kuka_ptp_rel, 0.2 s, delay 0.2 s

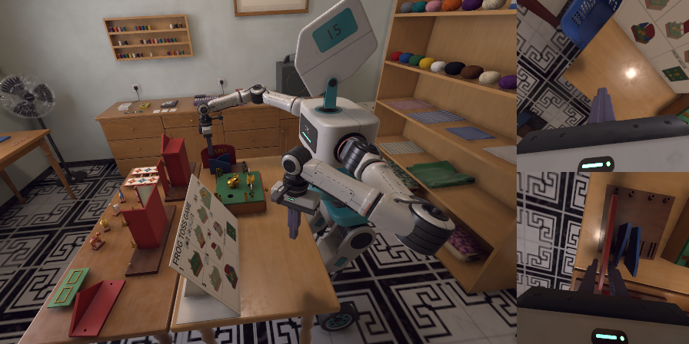R joints 104 47 -120 57 -71 80 2, 567 -444 112, 0 0 -100, -6 100 0, 24. L joints 111 87 -92 135 -76 102 -81, 290 341 194, 0 0 -100, 76 -64 0, 0. Torso joints 327. Base. Camera 450 860 759, -10 -84 -53, -99 15 -5

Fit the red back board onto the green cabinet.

R: PTP_REL {A1 -0.06, A2 0.03, A3 0.00, A4 0.00, A5 -0.01, A6 -0.06, A7 -0.03}
R: GRIP(0.0)
